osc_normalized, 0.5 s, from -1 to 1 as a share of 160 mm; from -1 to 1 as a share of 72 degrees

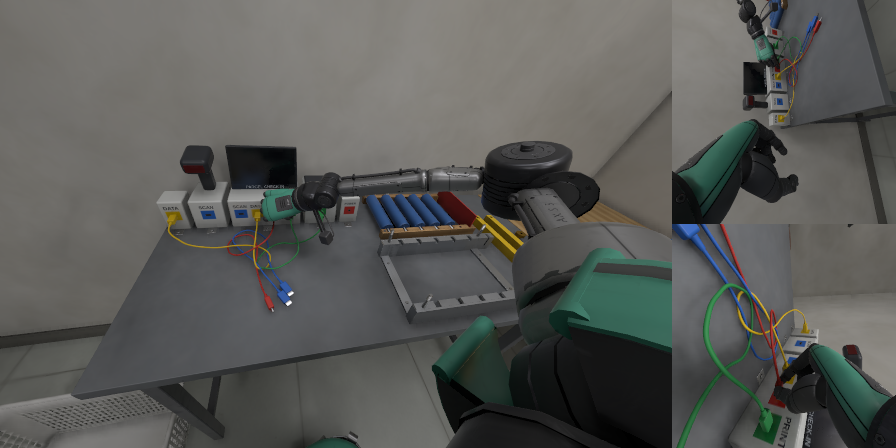R 635 -239 860, 68 -18 -71, 25 97 -1, 0, tips 17 41 124, 16 61 128, 7 45 63, -10 43 56, -22 42 51. L 535 233 970, 62 17 -77, -26 97 0, 19, tips 15 -23 124, 15 -71 126, 6 -44 74, -10 -40 66, -21 -39 59. Base. Head -36 31. Camera 148 -52 1262, 59 -50 -63, -58 -81 10

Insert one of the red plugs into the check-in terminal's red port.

[0.035, -0.043, -0.009, 0.000, 0.000, 0.000, 1.00, 0.000, 0.000, 0.000, 0.000, 0.000, 0.000, 0.000, 0.000, 0.000, 0.000, 0.000, 0.000, 0.000, 0.000, 0.000, 0.000, 0.000, 0.000, 0.000, 0.000, 0.000, 0.60, 0.000, 0.000, 0.000, 0.000, 0.000, 0.000, 0.000, 0.000, 0.000, 0.000, 0.000, 0.000, 0.000, 0.000, 0.000, 0.000, 0.000, 0.000, 0.000, 0.000]
